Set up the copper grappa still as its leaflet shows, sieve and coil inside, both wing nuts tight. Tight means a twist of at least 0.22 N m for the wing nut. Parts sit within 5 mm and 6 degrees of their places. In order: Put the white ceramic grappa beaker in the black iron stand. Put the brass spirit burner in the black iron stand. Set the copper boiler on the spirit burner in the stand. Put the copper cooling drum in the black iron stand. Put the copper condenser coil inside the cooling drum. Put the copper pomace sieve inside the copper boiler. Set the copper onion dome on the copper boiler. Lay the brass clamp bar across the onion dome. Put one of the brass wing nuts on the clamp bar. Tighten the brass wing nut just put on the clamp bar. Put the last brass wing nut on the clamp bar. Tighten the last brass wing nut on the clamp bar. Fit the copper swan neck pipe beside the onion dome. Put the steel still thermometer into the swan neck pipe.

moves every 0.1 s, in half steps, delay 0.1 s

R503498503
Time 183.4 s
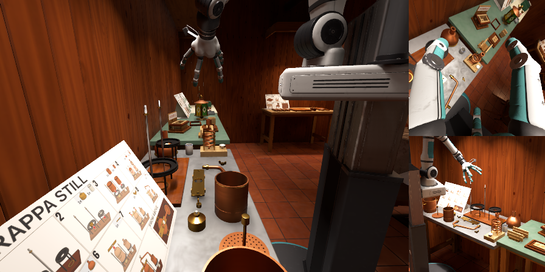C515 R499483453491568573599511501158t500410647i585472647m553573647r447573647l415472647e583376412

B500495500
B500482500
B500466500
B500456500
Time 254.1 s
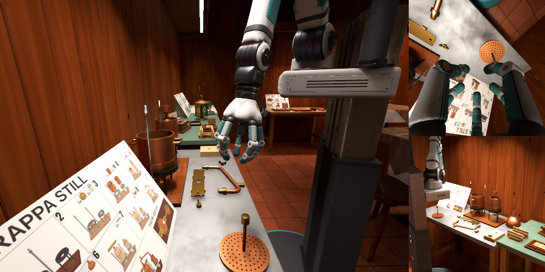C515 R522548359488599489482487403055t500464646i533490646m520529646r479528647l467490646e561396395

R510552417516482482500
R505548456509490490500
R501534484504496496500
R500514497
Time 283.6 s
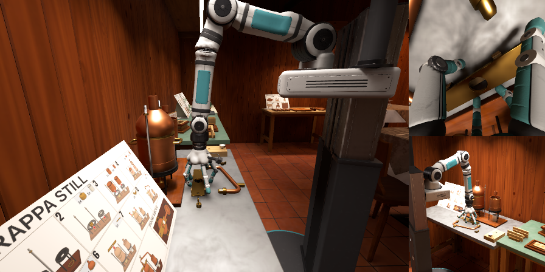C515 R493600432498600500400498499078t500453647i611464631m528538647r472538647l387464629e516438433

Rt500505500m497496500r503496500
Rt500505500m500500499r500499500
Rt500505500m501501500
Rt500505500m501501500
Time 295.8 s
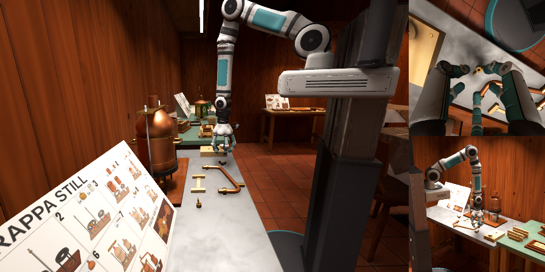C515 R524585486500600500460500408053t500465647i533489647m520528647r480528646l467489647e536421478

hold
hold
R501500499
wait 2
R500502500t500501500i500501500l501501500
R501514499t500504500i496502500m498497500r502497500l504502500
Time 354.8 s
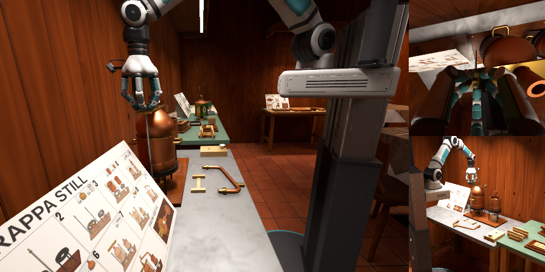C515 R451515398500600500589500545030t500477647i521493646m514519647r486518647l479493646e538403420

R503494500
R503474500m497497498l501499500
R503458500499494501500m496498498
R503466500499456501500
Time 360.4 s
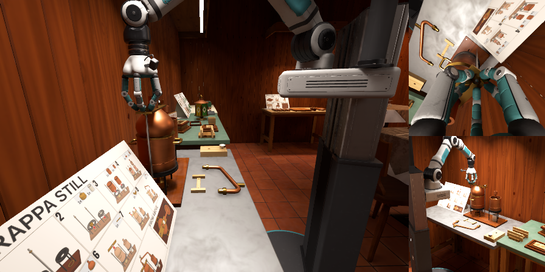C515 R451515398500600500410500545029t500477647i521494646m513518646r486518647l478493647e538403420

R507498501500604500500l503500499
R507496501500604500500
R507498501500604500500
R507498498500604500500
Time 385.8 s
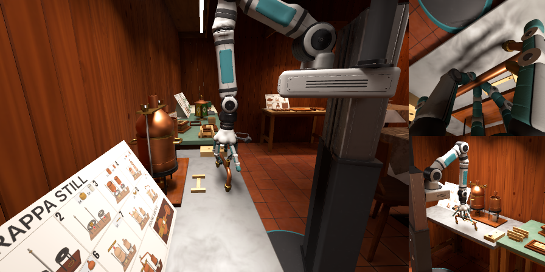C515 R520582441492600500401492488014t500484646i607465634m508512646r493512646l393465634e526418441

Ri494502505l506502505
Ri494502504m494487493r506487492l506502504
Rt500519489i494502504l506502504
Ri494502504r505486492l506502504
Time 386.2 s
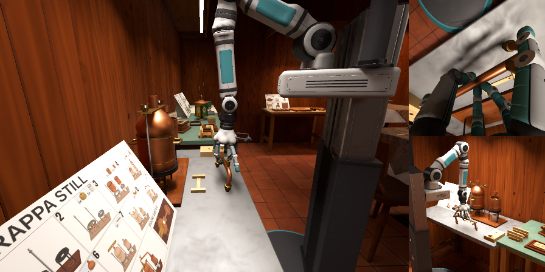C515 R520582441492600500401492488014t500484646i600467639m508512646r493512646l400467639e526418441

Ri493502504l507502504
Ri493502504l507502504
hold
Ri495502502m495486492l504502502
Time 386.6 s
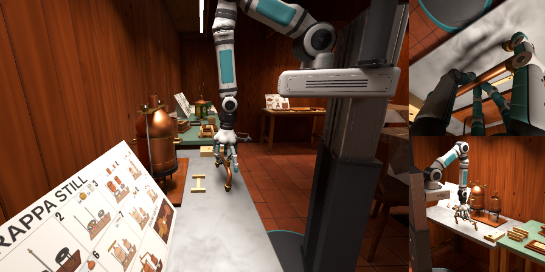C515 R520582441492600500401492488014t500484647i593470643m508512646r493512646l407470644e526418441

hold
hold
R501474501i499500501m496486492r504485491l502500501
R501444501
R494416503
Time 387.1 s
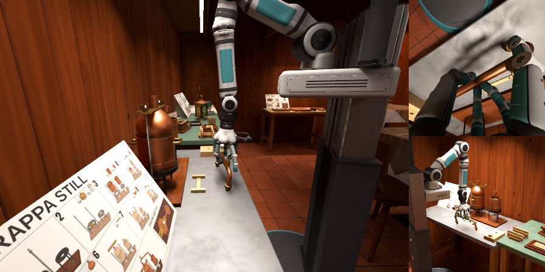C515 R520578441492600500401492488014t500484647i590471645m508512646r493512646l410471645e529412441

R486398503500502500500
R473394505500502497500
R461398507497502497500
R451404509490502499500
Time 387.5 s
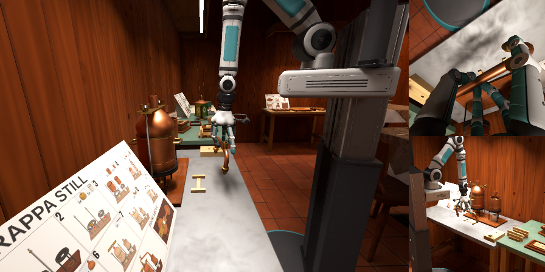C515 R515557442493600501401493489014t500483647i589471645m508512646r493512646l411471645e547394440

R444408511484502499500t500519488m497486493r503485492
R440410513486502498500
R435412511490502499500
R435414511493502499500
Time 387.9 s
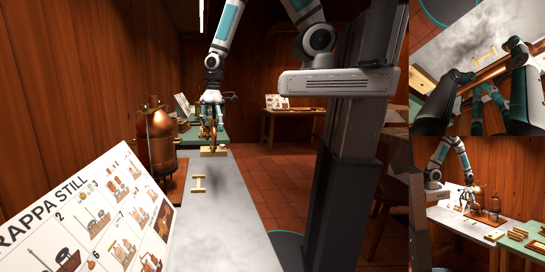C515 R502537444493599491401493491014t500483647i589471645m508512646r492511646l411471645e559386442

R435414511491502498500
R434414513491502498500m498485493r503485492
R436414514493502499500
R437414513493504499500
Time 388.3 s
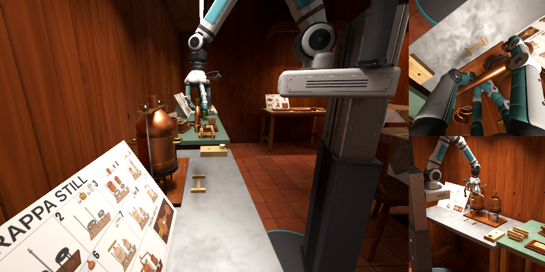C515 R487518446495599485400494493014t500483647i589471645m508512646r492511646l411471645e562384443

R435414511493502499500
R434416513493502499500
R433416512493502499500t500520487m499485492r502485492
R430420512493502499500
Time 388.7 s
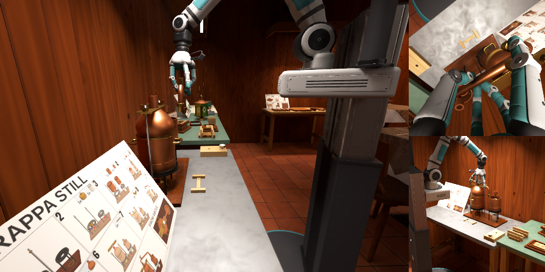C515 R472499449496598480400495495014t500483647i589471645m508511646r492511646l411471645e560386444

R427428512493502499500
R432452509494502500500
R441476506
R459494503497500500500m499486493r501485492
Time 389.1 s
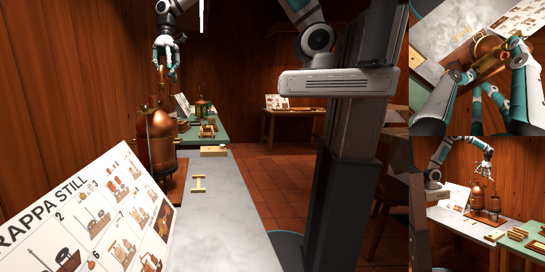C515 R456487450497597476400496497014t500483647i589471645m509511646r492511646l411471645e551391446

R476504503
R489504503
R496500502
hold
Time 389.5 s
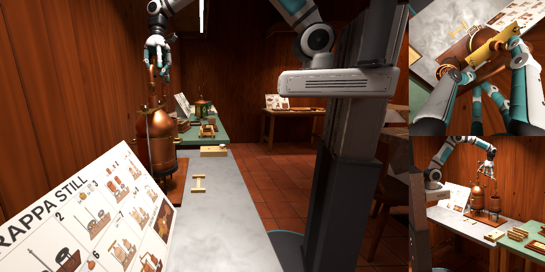C515 R451487450497597475400496497014t500483647i589471645m509511646r492511646l411471645e548394447

Rm500486493r500485493
hold
hold
R504504504499500499500
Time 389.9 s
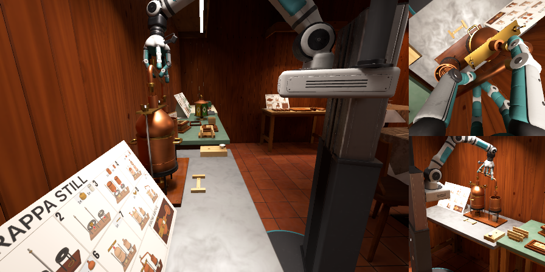C515 R450488450497597475400496497014t500483647i589471645m509511646r492511646l411471645e548394447

R506514505496500496500
R506518505
R503518503
R504514501
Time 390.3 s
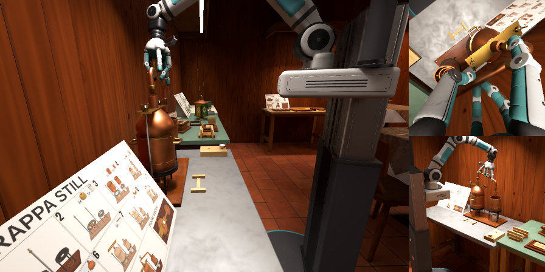C515 R451491451499596473400498497014t500483647i589471645m509511646r492511646l411471645e546396448

R504506501t500521487m501486494r499485493
R504500501
hold
hold
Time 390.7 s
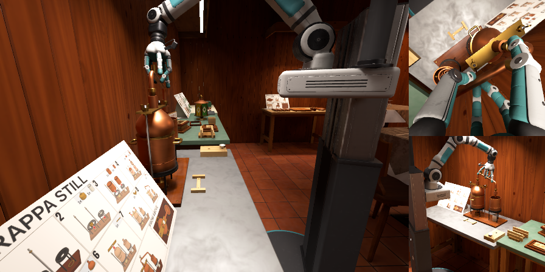C515 R451493451499596473400498497014t500483647i589471645m509511646r492511646l411471645e545396448

hold
R501506501
R503514503
R504512501
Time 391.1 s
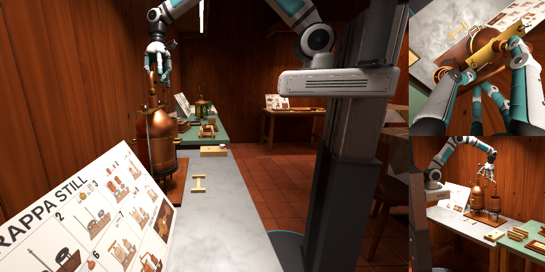C515 R451495451499596473400498497014t500483647i589471645m509511646r492511646l411471645e545396448

R504504501
R504500501
R503498503t500521486m502486494
hold
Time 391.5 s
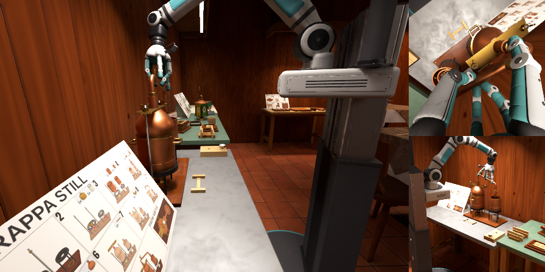C515 R451496451499596473400498497014t500483646i589471645m509511646r492511646l411471645e544397448

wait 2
Rt500511494m499494497r501494497
Rt500500501m499500500r500499500
Rt500499500m501500500r499500500
Rm501500500r499500500
R503498500t500500499m502500500r499500500
Rt500500499m502501499r499501499
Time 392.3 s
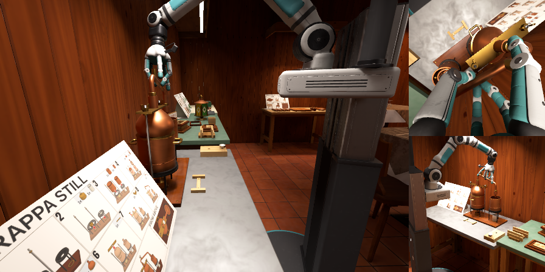C515 R451496451498596473400498497018t500481647i589471645m509513646r492513647l411471645e544397448

Rt500496499i502500499m504504499r496504499l498500499
R504488501t500499499i506498497m502502500r497503500l494498497
R504464504t500496500i509497495m503504501r496505501l491497495
R516450515502502507500t500494500i513496492m504506501r495506501l487496492
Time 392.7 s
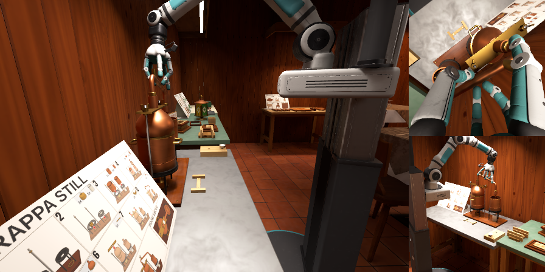C515 R451493451498596473400498497025t500478646i594469643m512516646r488516646l406469643e545396448

R549468544505508518500t500491500i513496491m506508500r494508500l487496491
R577496570508512527500t500489500i512496491m507510500r493509500l487496491
R586522581513514531500t500489500i510497492m507510500r493510500l490497492
R584542580514514532500t500489500i507498494m507510500r493510500l493498494
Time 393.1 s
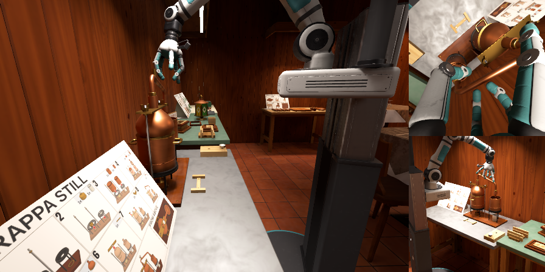C515 R464491464479596480402479504049t500466646i608465633m519526646r481526646l390464632e563384448

R581554577515516528500t500489500m507510500r493510500
R580558576515516519500i502499498l498499498
R577562576515516508500
R576566574513516498500
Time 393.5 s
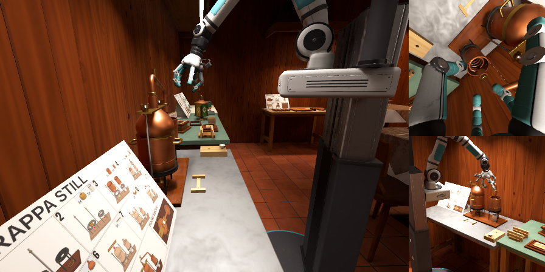C515 R481504482463593494408464512071t500456646i612464630m526535646r475535646l391464633e573381450

R571570570515518492500r499501500l496499496
R571574568518518489500
R568578565518518489500
R565582565515518489500l497499498
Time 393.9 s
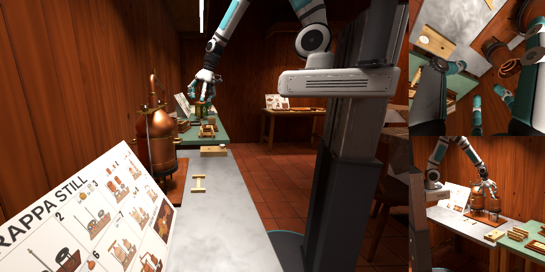C515 R496521497469595509408468520073t500455646i612463629m526536646r474536646l390464632e570383456

R564584564511518491500
R564586564508516491500l497499497
R562588562505514491500
R559588560498514490500
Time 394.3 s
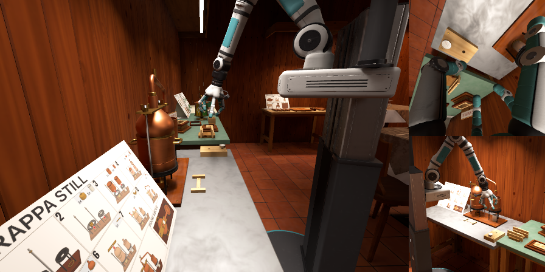C515 R510540511477596518409472530073t500455646i612463629m526536646r474536646l387463629e562391469

R555586558488512486500
R552584556481508482500
R549590553479508478500
R548594549481508477500
